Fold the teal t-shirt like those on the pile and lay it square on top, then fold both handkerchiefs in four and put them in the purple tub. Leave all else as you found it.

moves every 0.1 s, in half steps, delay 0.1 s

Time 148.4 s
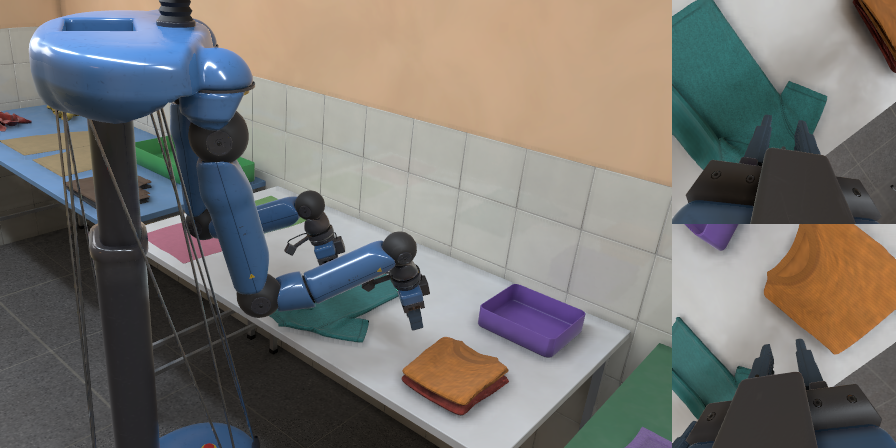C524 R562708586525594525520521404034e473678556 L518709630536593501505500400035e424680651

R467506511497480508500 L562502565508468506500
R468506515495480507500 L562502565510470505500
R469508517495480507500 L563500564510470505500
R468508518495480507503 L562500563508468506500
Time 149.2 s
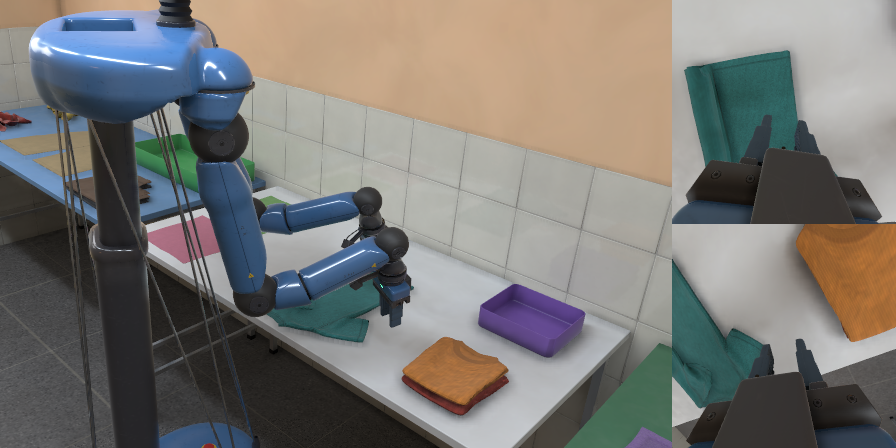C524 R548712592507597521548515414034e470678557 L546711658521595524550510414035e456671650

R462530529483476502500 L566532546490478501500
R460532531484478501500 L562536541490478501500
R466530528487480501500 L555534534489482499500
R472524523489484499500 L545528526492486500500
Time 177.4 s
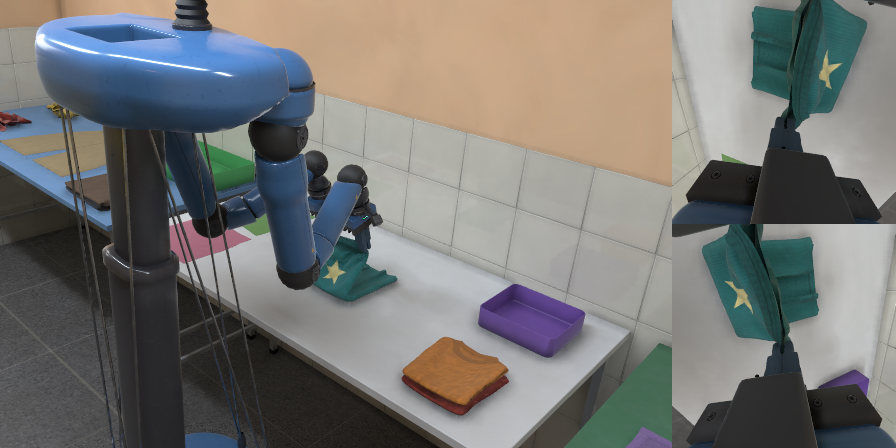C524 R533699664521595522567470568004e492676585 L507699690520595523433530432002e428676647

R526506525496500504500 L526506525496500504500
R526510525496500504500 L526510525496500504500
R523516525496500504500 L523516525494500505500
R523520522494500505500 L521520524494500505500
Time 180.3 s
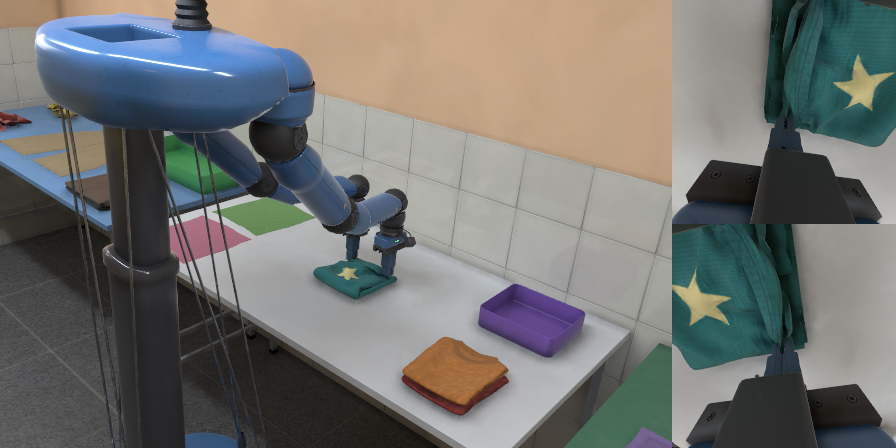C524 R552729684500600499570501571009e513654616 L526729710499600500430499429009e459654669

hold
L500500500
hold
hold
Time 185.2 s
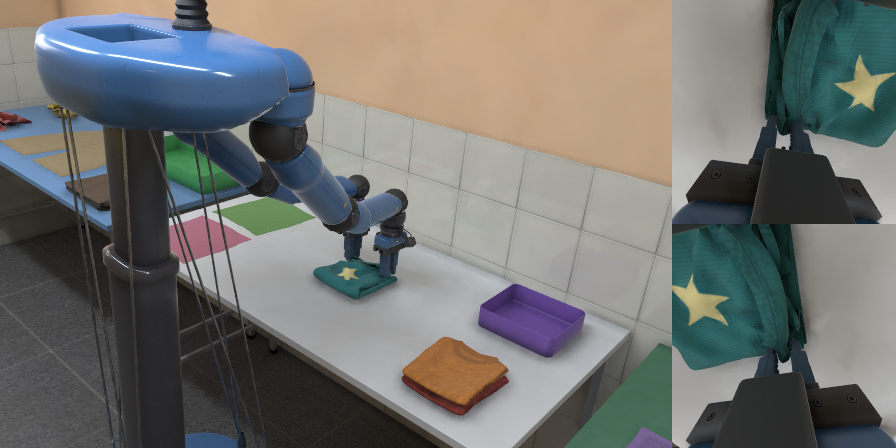C524 R553729684500600499570501571022e513653617 L526729710499600500430500429022e459654670

R523496525503500497500 L524498524500500497500
R526490523506502497504 L524492527505498493504
R523480514509506495500 L514482522509494492500
R517472504509508492506 L503470516509492492506
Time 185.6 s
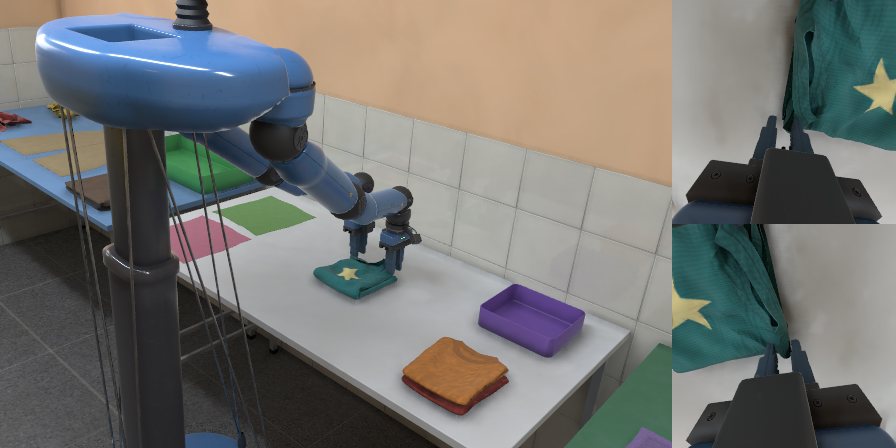C524 R558728689502600502571497570022e517646622 L531728716502600502431503428023e464647674

R512464495510508491500 L495464512509492492500
R509464489509512492503 L490464509508490490500
R509466486509516495500 L487466509508486490503
R509470483510518496500 L484470509505480490505
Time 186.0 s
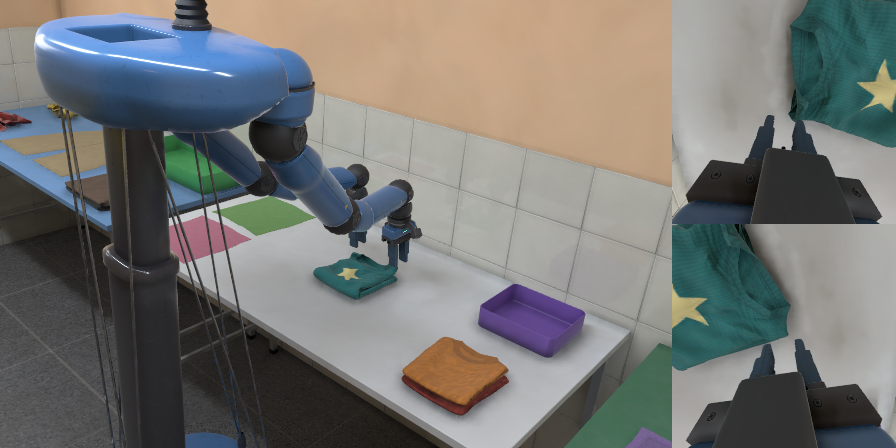C524 R561720688508599509576488564031e514654615 L530720718509599509437513423031e458654671

R508474482509522498500 L483474508503478492500
R505476479509524498504 L478476506503476492500
R503476476509524498500 L476476503503476492500
R500478473510524499500 L473478500502476490504
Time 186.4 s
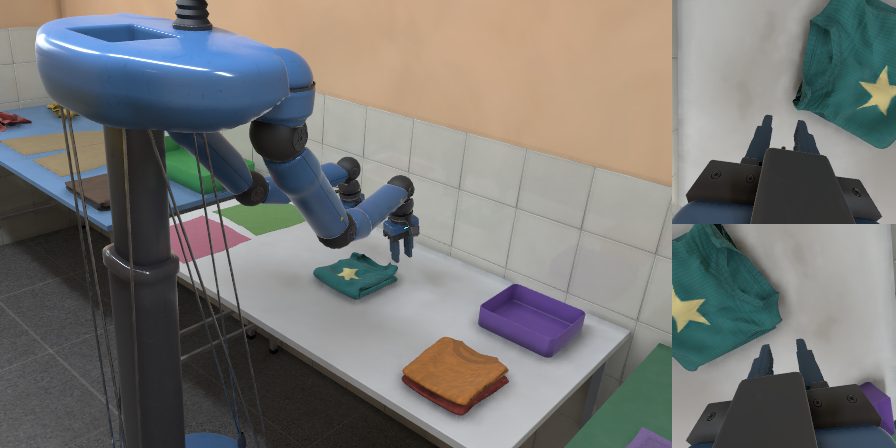C524 R562715683512598514585482549035e512660609 L525715720514598514452519414033e452660668

R499480472510524499500 L470480500500476492500
R499486472507524499504 L472484499502478493500
R500488473507520499500 L475488499502480493500
R500492479506514500500 L477494499502484496503
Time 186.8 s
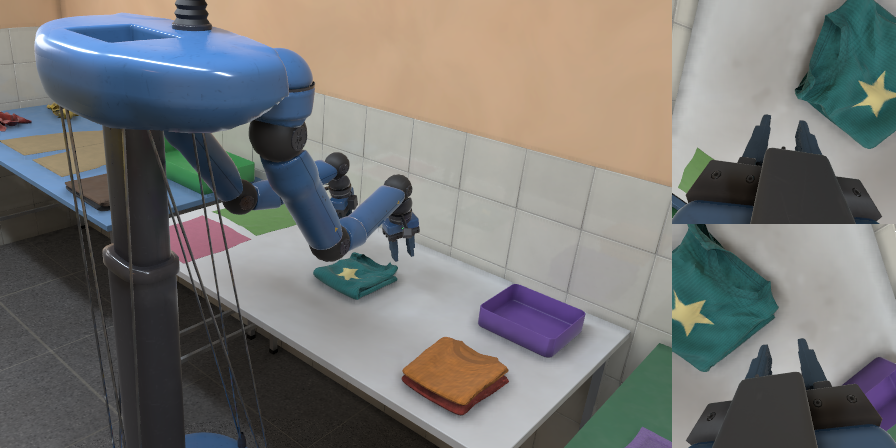C524 R562711678516597518592479533039e508666602 L520711720517597517468522408037e445666665

R499496484504510499500 L483496499502488496500
R499498490501506499500 L490498498
R499498496
hold
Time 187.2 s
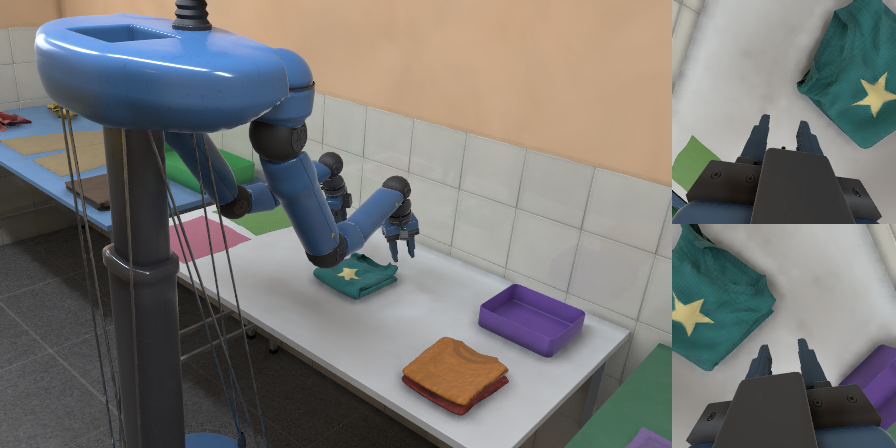C524 R562709674518596520594477524039e507668598 L516710719519596520477524406040e441668662

hold
hold
R499500499501506501500 L499498493499492499497
R497500497501510501500 L498500486496484498493
R496500496501514504500 L498502480494478497500
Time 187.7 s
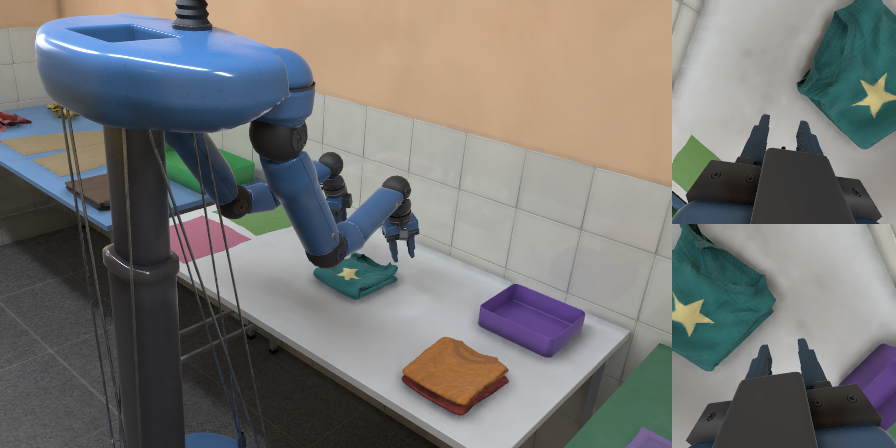C524 R562710674518596520595478523039e506668598 L516710719518596520479524405040e441668662

R493500495503518506500 L498504474494472497488
R493500495503520506500 L498508474492468497500
R492500494501520504500 L503508476492468497495
R493500495501520504500 L504510478493468495500
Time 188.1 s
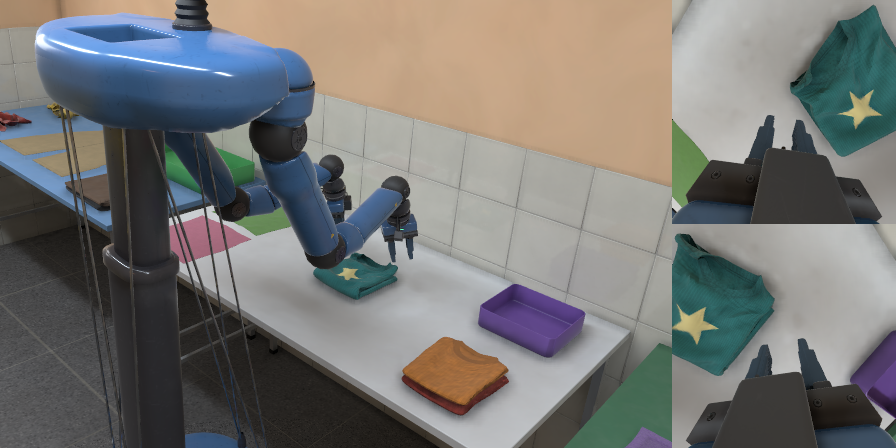C524 R561710673517597519597480512039e506669597 L516711714517597519496520402028e440669660

R493502495503520506500 L504514478493468495495
R493502495503518506500 L505516479492468497500
R493502495501518504500 L508516479492468497496
R492502497501520504500 L511516482493468495500
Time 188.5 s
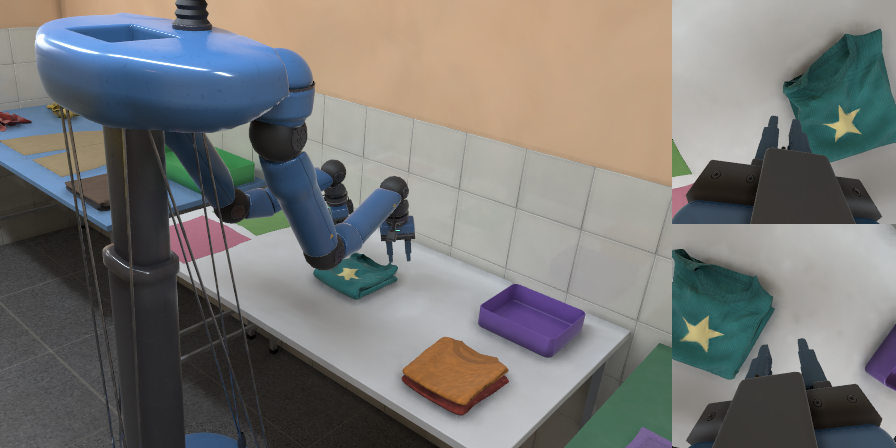C524 R559710672516597518599485495039e505669597 L517714709515597517524513404018e440670658

R490502495503520506500 L512518486493468495500
R490502495502522509500 L515522487493470498500
R489502497501524510500 L516528485493470498500
R490502498502522511500 L519532485494470497500
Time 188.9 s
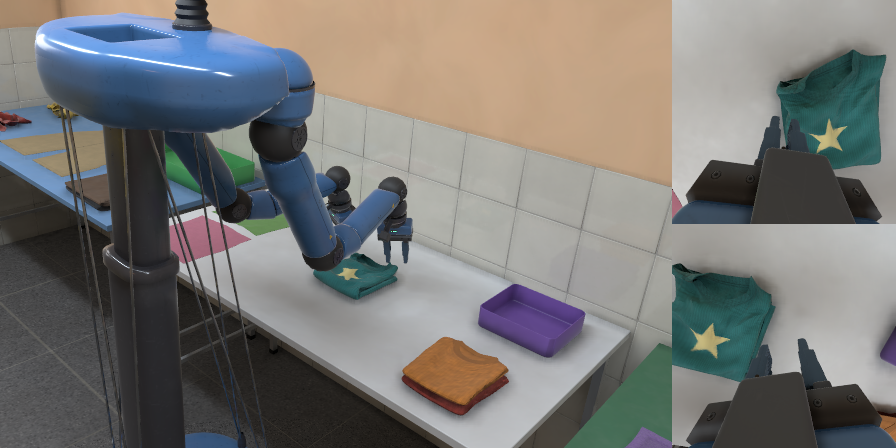C524 R557711671514598517597489479039e505669596 L520718706513598515547507412014e442669658

R490504498502522511500 L519534488494470497497
R487506498502522511500 L519532491494472497497
R486506499502522511500 L519526497494474497500
R489504499501520510500 L522516510496484498497
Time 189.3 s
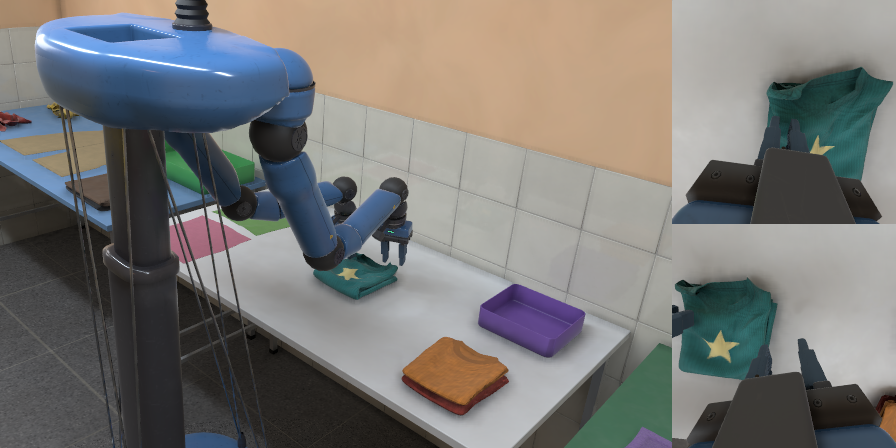C524 R555712671509598516593497464039e505669596 L523725703512598514564503424014e446667658

R492504500501516507500 L527508524499496499497
R492506500501512507500 L531504531500500500500
R492506500500512508500 L531504531
R490504501500512508500 L531506531
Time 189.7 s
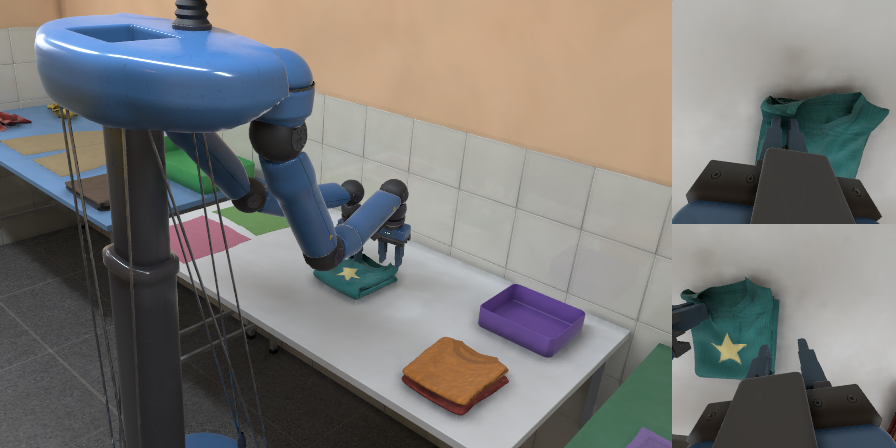C524 R552713671504599516587504450039e505669596 L530729707511599513572501430011e453662662

R490504501498510507500 L528506528500500500504
R489506499498510507500 L523496525
R487508501500512508500 L517484522501500499509
R487508501501512510500 L506470516
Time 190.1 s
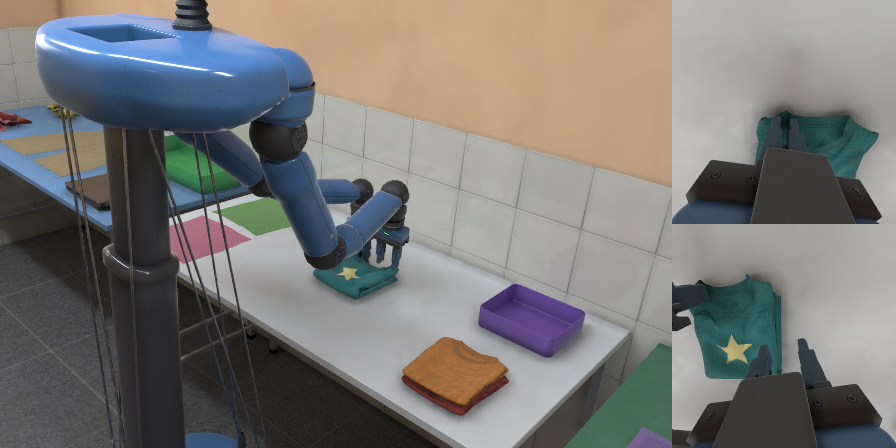C524 R550714671500599515582509443039e506669597 L536729714511599513572501430011e462652668

R489506502501508507500 L497460508499500499506
R490506501500506506500 L484464501494500497500
R490506501500506506500 L476468495492500494505
R493504501500504506500 L467476490492500494500
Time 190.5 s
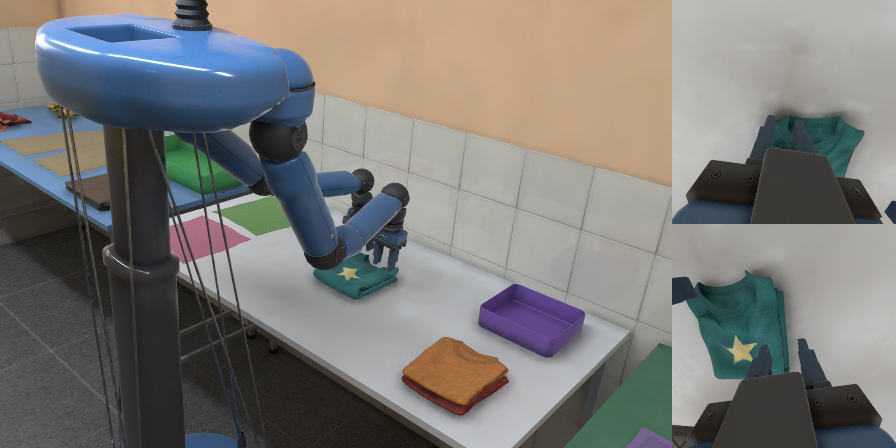C524 R548716671496599515577513438039e506669597 L536723716512599512572500430026e460653669

R496504501500504506500 L464482487493502495505
R496504501498504504500 L463486482492500497500
R496506501498504504500 L463488480492500497504
R494506500498504504500 L463492477492500497500
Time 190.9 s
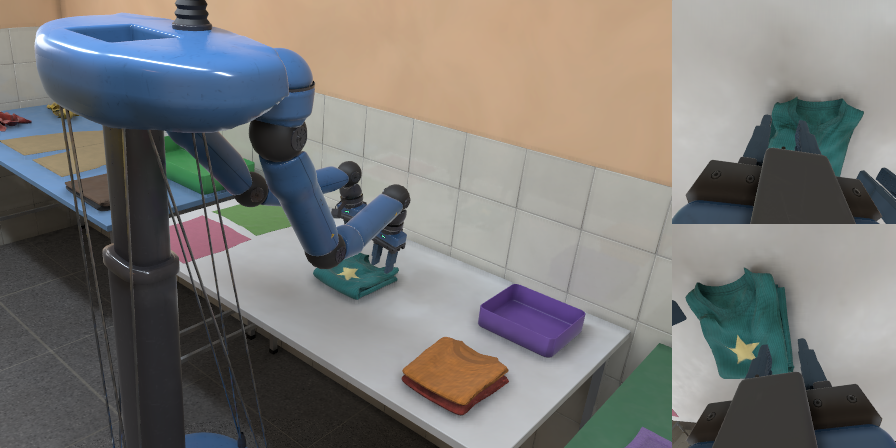C524 R547717672492599515574516435039e506668598 L528717713517598505571492430036e451661667

R494506500498504504500 L463498474489502499500
R493508501498502504500 L465506470486502502500
R494508503498502504500 L468512470484502503500
R494506503498504504500 L474514475486502505500
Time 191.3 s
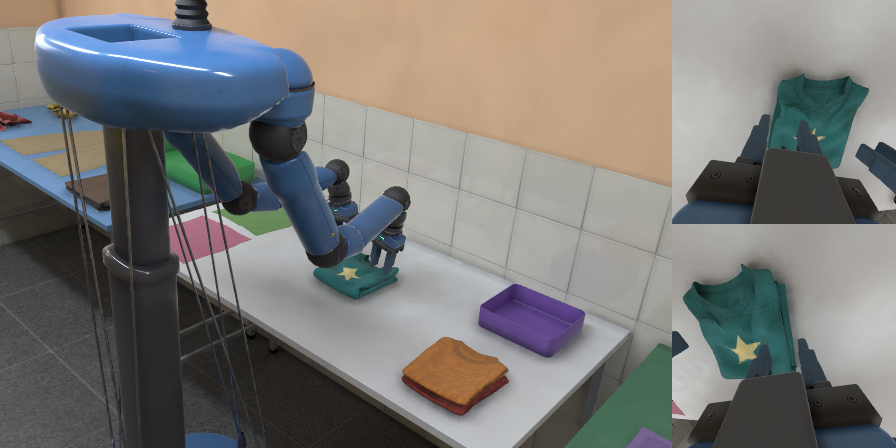C524 R545719672489598514572518432039e507668598 L520717707518598497570485431040e444666664

R496506501498502504500 L480514478488502505500
R499506501 L487512482493502504500
R499502501500502503500 L491508490496500501500
L495504494
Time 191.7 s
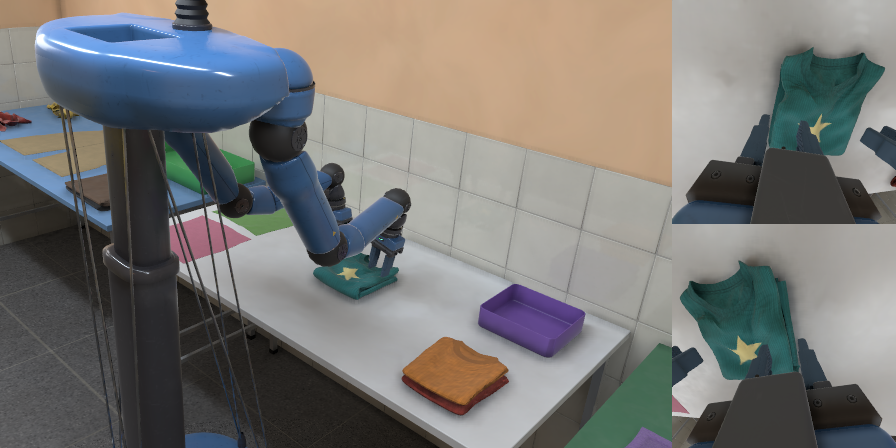C524 R545721672486598513570519431039e507667599 L516720703515598489570481431040e442668663

R499500499500500500500 L497500497499500501500
hold
R500500500
R500502500 L500502500
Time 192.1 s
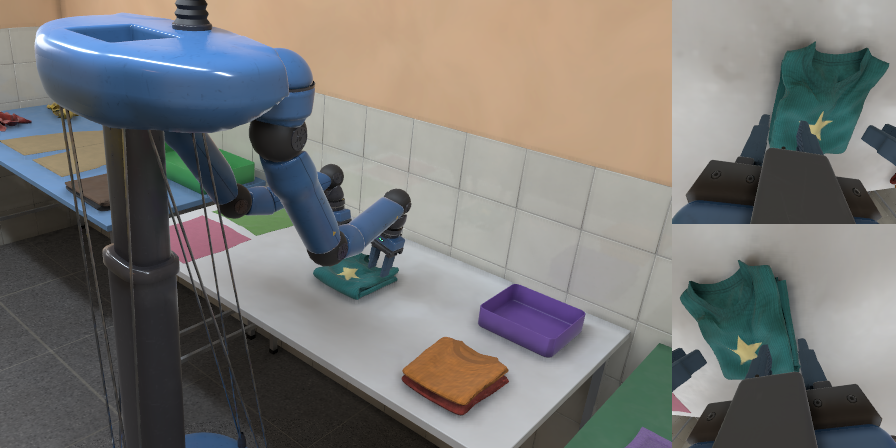C524 R544721672486598513570519431039e507667599 L515721702514598487570481431040e441668663

R501512501 L501514501
R500524503 L503526500
R500530503 L503530500
R500532503 L504530502
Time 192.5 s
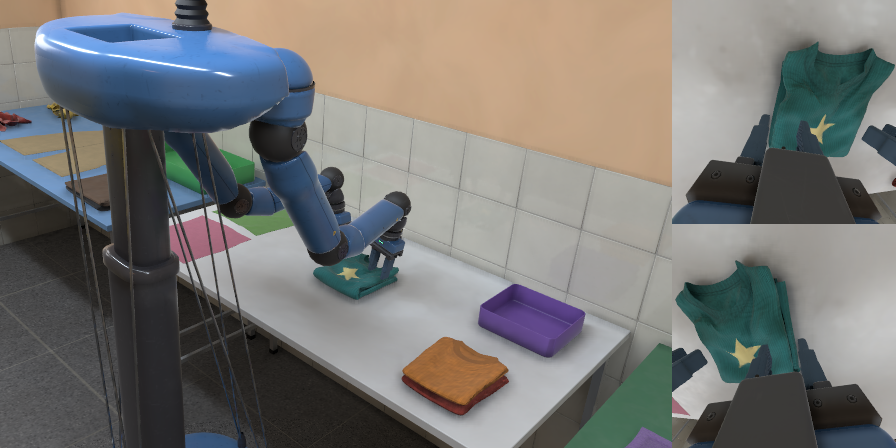C524 R545724673486598513570519431039e507667599 L515724702514598487570481431040e441668663

R501530501 L504530502
R501528501 L503530500
R500526503 L500526500
R500520503 L500522500
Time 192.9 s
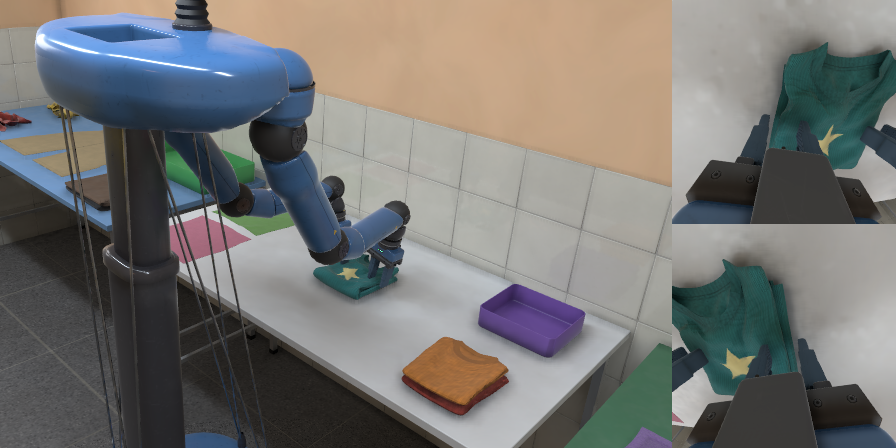C524 R545731673485598513570519431039e508667600 L516731702514598487570481431040e442667664

R501514501 L501516501
R501510501 L501510501501502499500
R500506500 L500506500
hold
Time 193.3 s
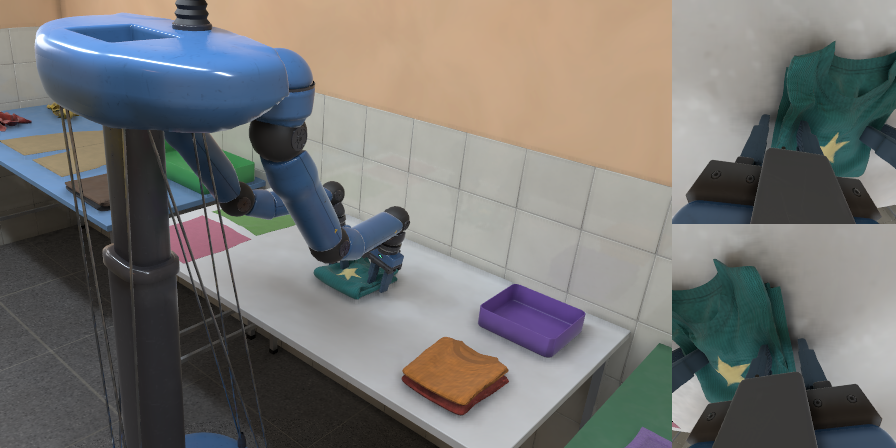C524 R545735674486598513570519431039e508666601 L516734702514598487570481431040e443667664

hold
hold
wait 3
R500502500
L500502500
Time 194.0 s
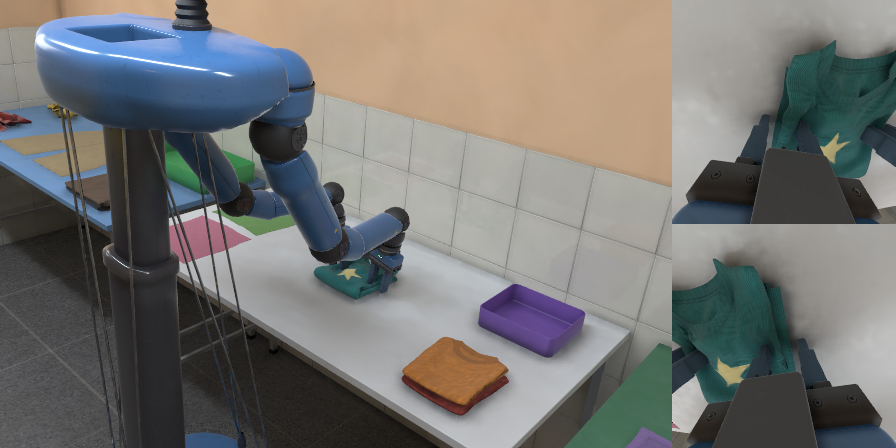C524 R545735673486598513570519431039e508666601 L516735702514598487569481431040e443667664

R499502501 L500504500
hold
R500504500
R500504500500500500495 L501502499500500500494
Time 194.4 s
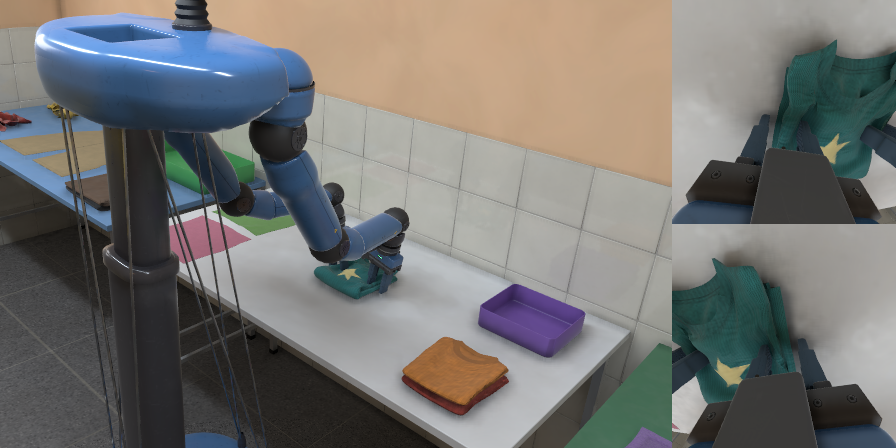C524 R545735674486598513570519431039e508666601 L516735702514598487569481431040e443667664

R497502503501500501500 L503502497499500499500
R496502504504500502489 L504502496496500496488
R497502506506500503500 L503502494495498494500
R496502504505500506494 L503502494493498495490
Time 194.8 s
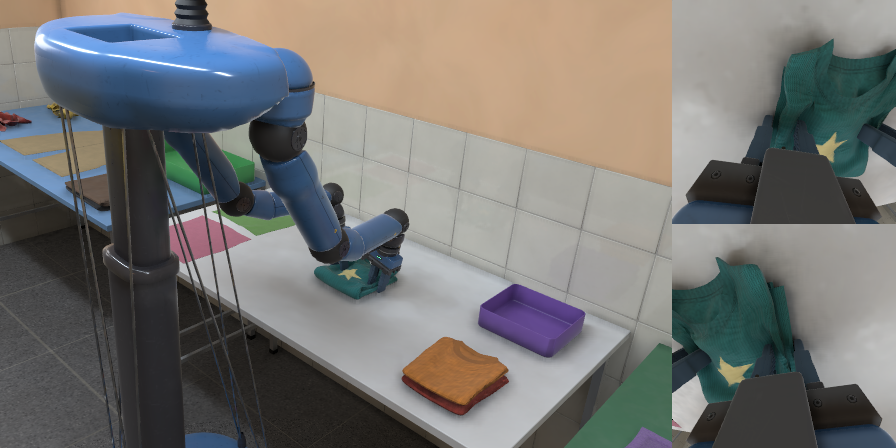C524 R544736674484598515569522431029e508666601 L517735701517597485569478431029e443667664

R496502504507500507500 L504502496493500495500
R497502503508500509494 L504502496493500493494
R496502504509500510500 L504502496491500490500
R496504504509498510493 L504504496489500491494
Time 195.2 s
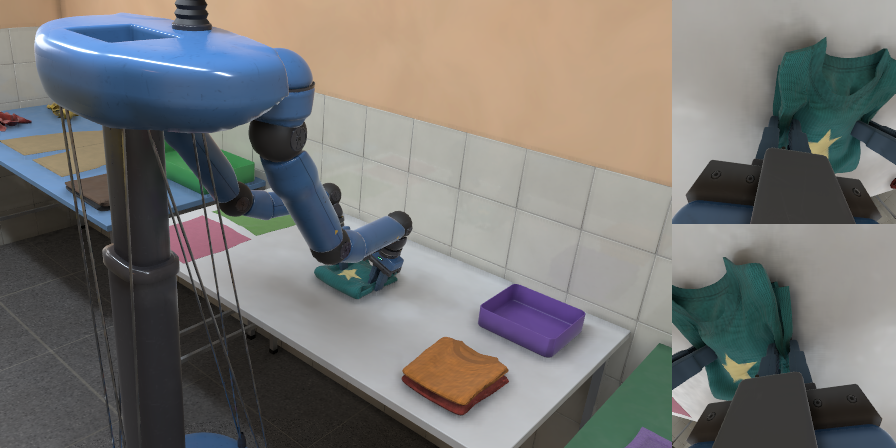C524 R543735675479596520568529433018e509666600 L518735700521596481568472433017e442667664

R496502504507500507500 L506502495492500494500
R496502504503500503496 L503504494497500497495
L503504497
R497506503 L501504499
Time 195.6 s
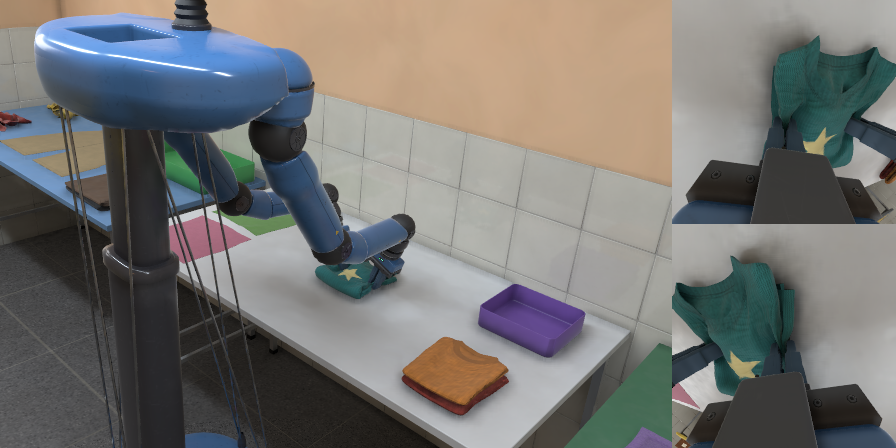C524 R542735676474593525567536435009e510666599 L519735699526593476566464434007e441667665

R499506501 L501506499
R500506500500500500497
L500506500500500500496
R499508499
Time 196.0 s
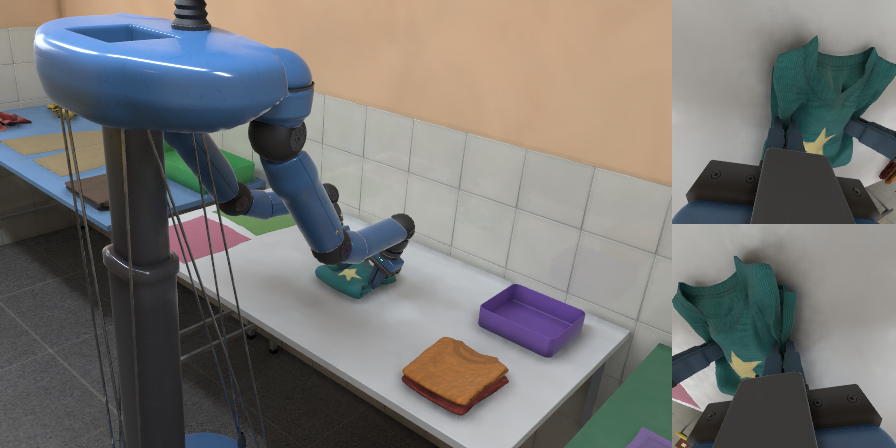C524 R542735677474593525567536435008e510666599 L519735699527593476566464434005e441667665

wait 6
L500506500
hold
hold
hold
hold
R500506497
hold
R499508499
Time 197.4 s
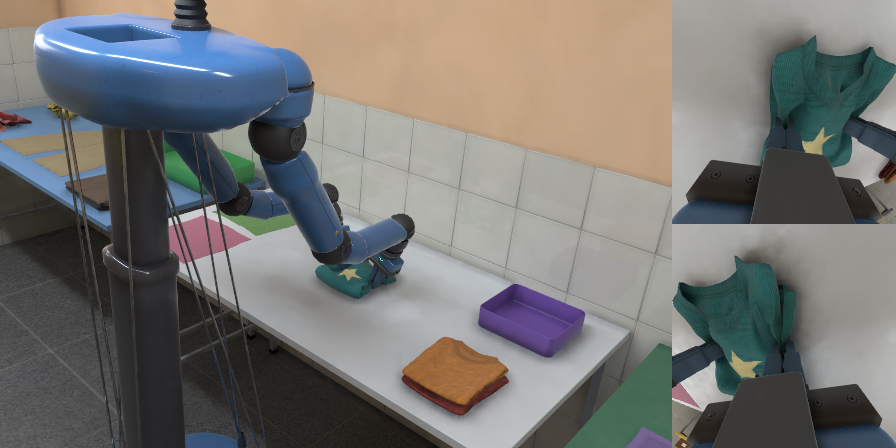C524 R542735677474593525567536435008e510667599 L519735699527593476566464434004e441667665

hold
hold
L500508500
hold
hold
L499506501
hold
hold
L500508500
hold
hold
L499506501
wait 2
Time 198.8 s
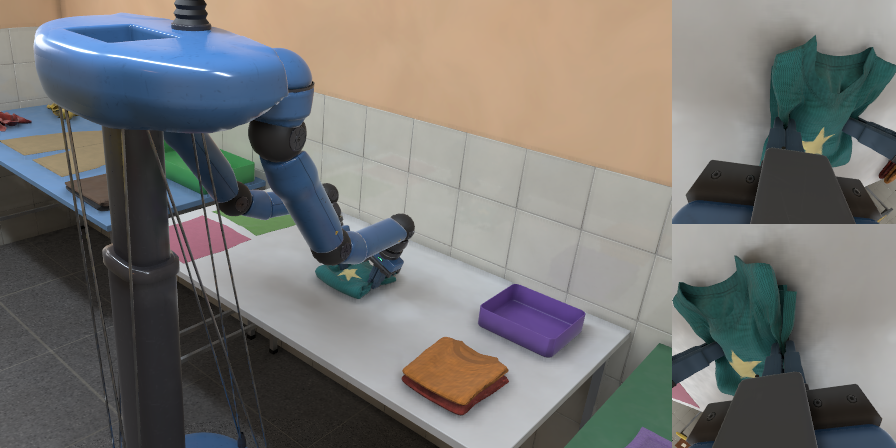C524 R542735677474593525567536435008e510667599 L519735699527593476566464434004e441667665

L500508500
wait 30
L490504507503500506519
L482500513505500509539
L482498516509500510500
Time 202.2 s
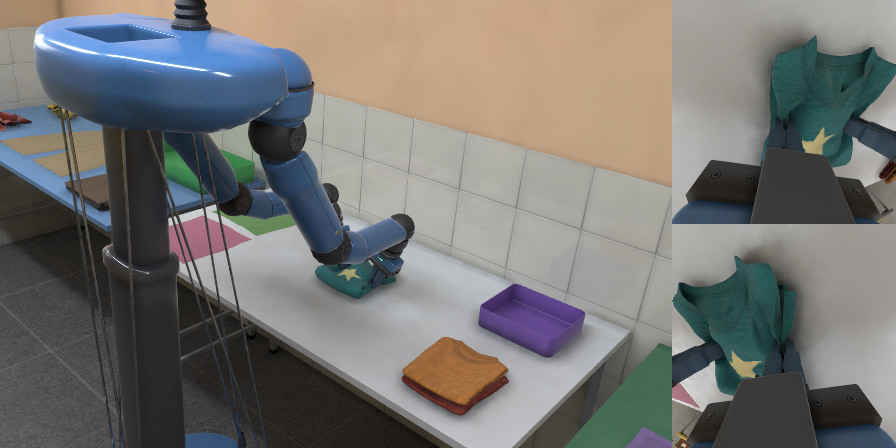C524 R542735677474593525567536435008e510667599 L519735699526593476566464434004e441667665

L485496516511500512540
R500508497 L494496508511500512540
L504498499511500512529
L507504493508500509500
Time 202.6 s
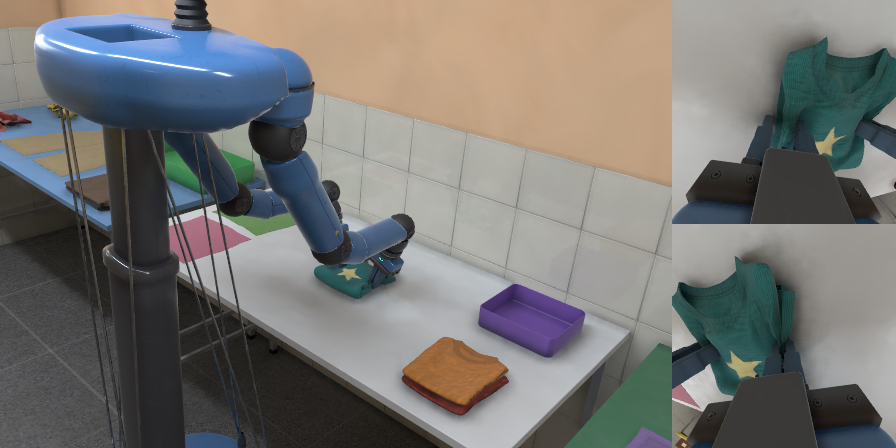C524 R542735677474593525567536435008e510667599 L515734702518597483569475432039e441667664

L507510493504500504500
L506512495
L503508497
L500506500
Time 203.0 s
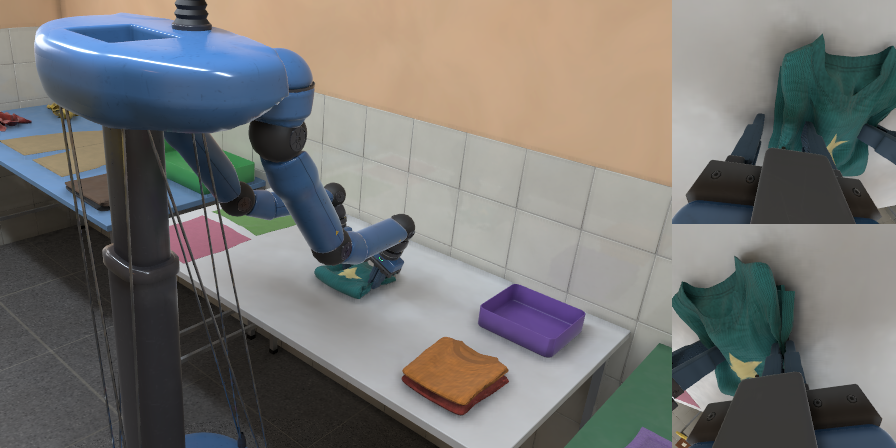C524 R542735677474593525567536435008e510667599 L517735701514598487570481431054e444667664

hold
hold
L501506499499500499494
L503506497499500499488
L504508496497500497500
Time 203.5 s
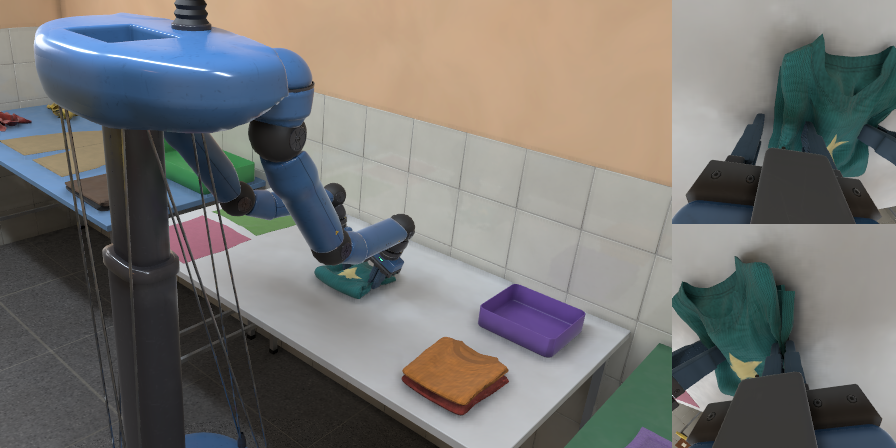C524 R542735677474593526567536435008e510667599 L517735701514598487570481431054e444667664

L507506496496500496489
L506508497496500496500
L506508497496500496493
L507508496495500494500
